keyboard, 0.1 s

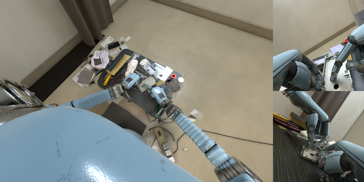R 103 653 239, -19 97 16, -35 -22 91, 0, tips 34 119 86, 32 167 127, 6 63 69, -9 58 62, -21 58 56. L 23 620 310, 25 97 5, -57 19 -80, 0, tips 16 -77 127, 21 -95 128, 2 -69 81, -9 -63 72, -21 -61 63. Camera 925, 0 93 36, 100 0 0

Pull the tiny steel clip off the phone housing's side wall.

R> index 0 -1 0 L> r1 w1 i1 e1
